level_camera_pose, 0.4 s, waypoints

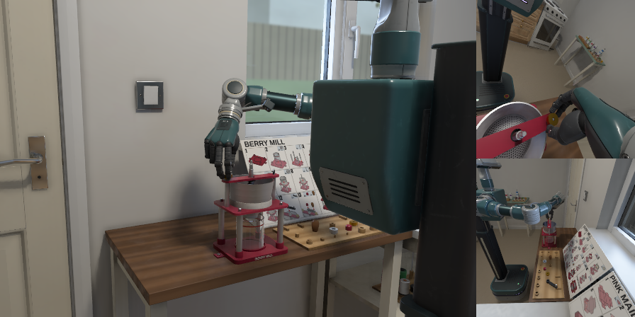R -24 220 1023, 1 100 1, -29 1 -96, 22, tips 15 29 124, 24 65 126, 6 65 125, -10 40 66, -21 39 59. Base. Camera 445, 0 18 98, 100 -2 0
R494555506501600501471501404022t500500500i500500500m500500500r500500500l500500500 B500500500

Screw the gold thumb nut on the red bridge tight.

R495555506500600501410500456004t502513496i499495498m500494497r500500497l501500497
